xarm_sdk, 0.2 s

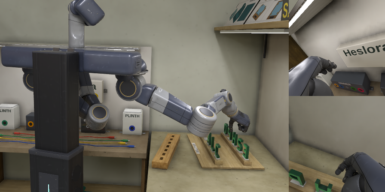R 525 -614 1002, 46 15 -88, 32 -95 0, 28, tips 15 17 125, 15 76 125, 6 44 75, -10 40 66, -21 39 60. L 387 228 1182, 34 20 -92, -53 -77 -36, 96, tips 15 12 123, 21 -106 124, 4 -106 125, -13 -107 122, -28 -104 102. Base. Camera -1126 -644 1462, 94 29 -19, 30 -95 3
right.set_servo_cartesian([525.2, -614.5, 1001.9, -179.9, -28.9, 18.4])
right.set_gripper_position(251)
right.move_thumb(14.9, 16.6, 124.6)
right.move_index(15.5, 76.4, 125.1)
right.move_middle(6.3, 43.6, 74.6)
right.move_ring(-9.9, 40.0, 66.2)
right.move_little(-21.4, 38.8, 59.6)
left.set_servo_cartesian([387.2, 228.2, 1181.7, -158.7, -9.0, -37.8])
left.set_gripper_position(850)
left.move_thumb(15.0, 12.0, 123.1)
left.move_index(21.1, -105.6, 124.2)
left.move_middle(4.0, -106.2, 125.3)
left.move_ring(-12.6, -106.9, 121.5)
left.move_little(-28.1, -104.4, 102.2)
base.move(0.0, 0.0, 0.0)

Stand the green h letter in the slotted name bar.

right.set_servo_cartesian([527.6, -614.0, 995.2, -179.9, -28.9, 18.4])
right.set_gripper_position(132)
right.move_thumb(14.9, 27.2, 124.5)
right.move_index(14.5, 66.4, 125.1)
right.move_middle(6.3, 43.6, 74.1)
right.move_ring(-10.0, 40.1, 66.5)
right.move_little(-21.1, 38.3, 59.7)
left.set_servo_cartesian([387.2, 228.1, 1181.8, -158.7, -9.0, -37.8])
